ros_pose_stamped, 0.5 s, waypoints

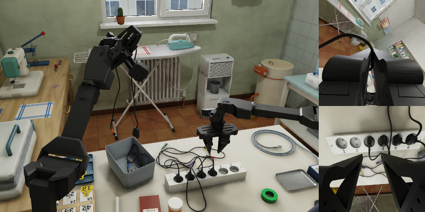R 391 -113 151, 4 3 -100, 7 100 4, 35. L 531 148 551, 78 -61 -13, -32 -57 76, 0. Camera -299 346 789, 83 -28 -48, -32 -95 1
right_pose: {position: {x: 0.3906, y: -0.1131, z: 0.1514}, orientation: {x: 0.038, y: 0.999, z: 0.017, w: 0.018}}
right_gripper: {position: 0.0350}
left_pose: {position: {x: 0.5314, y: 0.1485, z: 0.5515}, orientation: {x: 0.747, y: 0.079, z: 0.477, w: 0.456}}
left_gripper: {position: 0.0000}

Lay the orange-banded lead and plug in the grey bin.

right_pose: {position: {x: 0.3846, y: -0.1184, z: 0.1118}, orientation: {x: 0.040, y: 0.999, z: -0.001, w: 0.000}}
right_gripper: {position: 0.0352}
left_pose: {position: {x: 0.5440, y: 0.1782, z: 0.5488}, orientation: {x: 0.759, y: -0.065, z: 0.582, w: 0.284}}
